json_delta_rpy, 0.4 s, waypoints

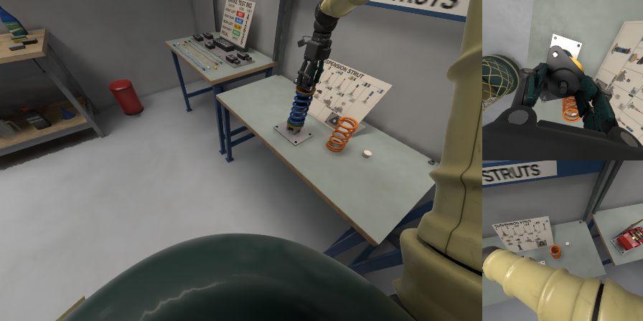R 893 -246 303, 0 0 -100, 60 -80 0, 62. Base. Camera 127 4 660, 63 4 -77, 6 -100 0

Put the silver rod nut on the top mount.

{"arm": {"position": {"x": 0.0, "y": -1.1, "z": 6.4}, "rotation": {"roll": 0.0, "pitch": 0.3, "yaw": 0.0}}}
